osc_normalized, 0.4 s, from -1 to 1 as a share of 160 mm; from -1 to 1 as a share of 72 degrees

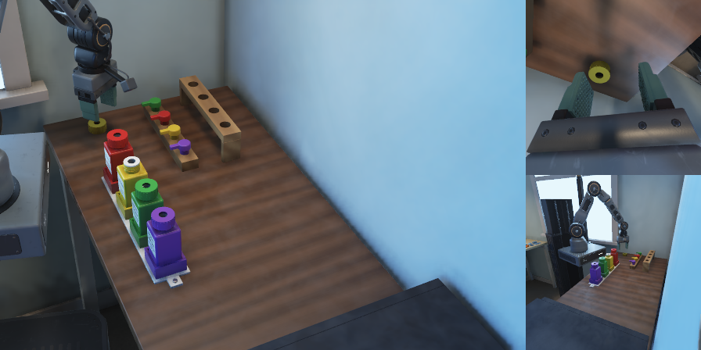R 294 284 856, 1 -1 -100, -58 -82 0, 60. Base. Camera 345 -1092 1728, 19 76 -62, 98 -20 5

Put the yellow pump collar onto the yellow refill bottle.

[-0.062, 0.283, -0.213, -0.002, 0.001, 0.350, -0.28, 0.000, 0.000, 0.000]
